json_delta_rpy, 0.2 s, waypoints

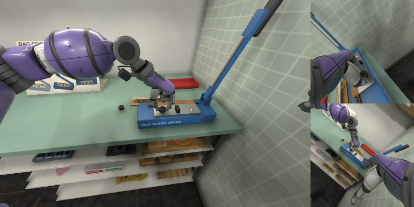R 338 -152 261, 0 -1 -100, 80 60 -1, 96, tips 15 -12 123, 21 106 124, 4 106 125, -13 107 122. L 504 118 87, 0 0 -100, -40 91 0, 11, tips 15 -28 124, 15 -64 125, 6 -44 73, -10 -40 65. Base. Head 22 37. Camera 214 32 339, 74 30 -61, 37 -93 0

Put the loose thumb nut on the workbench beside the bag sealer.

{"right": {"position": {"x": 0.0, "y": 0.0, "z": 0.2}, "thumb": {"thumb_x": -0.1, "thumb_y": 0.0, "thumb_z": 0.0}}, "left": {"position": {"x": 0.0, "y": 0.0, "z": 1.0}, "rotation": {"roll": 0.0, "pitch": 0.0, "yaw": 7.0}, "grip": 0.00, "thumb": {"thumb_x": 1.1, "thumb_y": -12.7, "thumb_z": -3.7}, "index": {"index_x": 1.7, "index_y": 12.4, "index_z": -4.6}, "middle": {"middle_x": 0.0, "middle_y": 0.1, "middle_z": -2.5}, "ring": {"ring_x": 0.0, "ring_y": 0.0, "ring_z": -2.7}}}
